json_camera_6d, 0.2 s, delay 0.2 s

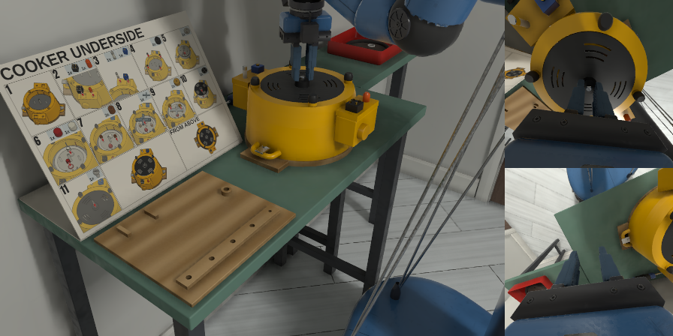R 314 -313 1108, 0 84 54, -75 36 -56, 38. L 105 -199 1001, 0 84 54, 99 -8 12, 19. Base. Camera 520, 0 -84 -54
{"right": {"position": [0.314, -0.313, 1.108], "rotation": [0.661, 0.405, -0.631, -0.750, 0.358, -0.556], "gripper": 0.038}, "left": {"position": [0.105, -0.199, 1.001], "rotation": [-0.143, -0.531, 0.835, 0.990, -0.080, 0.119], "gripper": 0.019}, "base": [0.000, 0.000, 0.000]}

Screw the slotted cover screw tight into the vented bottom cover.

{"right": {"position": [0.314, -0.313, 1.108], "rotation": [0.662, 0.405, -0.631, -0.750, 0.357, -0.557], "gripper": 0.038}, "left": {"position": [0.105, -0.198, 1.002], "rotation": [-0.181, -0.528, 0.830, 0.984, -0.100, 0.150], "gripper": 0.000}, "base": [0.000, 0.000, 0.000]}
